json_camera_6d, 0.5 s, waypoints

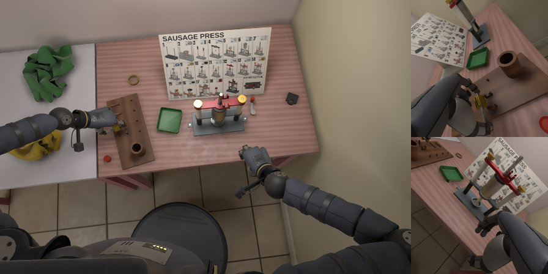R 146 94 987, 0 27 96, -35 -90 26, 42, tips 15 18 124, 23 75 125, 6 75 125, -10 40 66, -21 40 59. L -350 -31 1096, 1 26 96, -93 36 -9, 41, tips 15 -9 124, 15 -86 125, 6 -44 63, -10 -41 57, -22 -41 52. Base. Camera 1869, 0 -27 -96
{"right": {"position": [0.146, 0.094, 0.987], "rotation": [-0.938, 0.335, -0.091, -0.347, -0.902, 0.256], "gripper": 0.042, "thumb": [0.015, 0.018, 0.124], "index": [0.023, 0.075, 0.125], "middle": [0.006, 0.075, 0.125], "ring": [-0.010, 0.040, 0.066], "little": [-0.021, 0.040, 0.059]}, "left": {"position": [-0.350, -0.031, 1.096], "rotation": [0.373, 0.894, -0.249, -0.928, 0.363, -0.086], "gripper": 0.041, "thumb": [0.015, -0.009, 0.124], "index": [0.015, -0.086, 0.125], "middle": [0.006, -0.044, 0.063], "ring": [-0.010, -0.041, 0.057], "little": [-0.022, -0.041, 0.052]}, "base": [0.000, 0.000, 0.000]}

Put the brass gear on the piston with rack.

{"right": {"position": [0.145, 0.094, 0.987], "rotation": [-0.938, 0.335, -0.090, -0.347, -0.902, 0.255], "gripper": 0.042, "thumb": [0.014, 0.018, 0.124], "index": [0.024, 0.076, 0.125], "middle": [0.006, 0.075, 0.125], "ring": [-0.010, 0.040, 0.066], "little": [-0.021, 0.040, 0.059]}, "left": {"position": [-0.414, -0.074, 1.049], "rotation": [0.723, 0.664, -0.192, -0.691, 0.696, -0.196], "gripper": 0.026, "thumb": [0.016, -0.025, 0.123], "index": [0.016, -0.071, 0.124], "middle": [0.006, -0.045, 0.063], "ring": [-0.011, -0.042, 0.057], "little": [-0.021, -0.042, 0.051]}, "base": [0.000, 0.000, 0.000]}
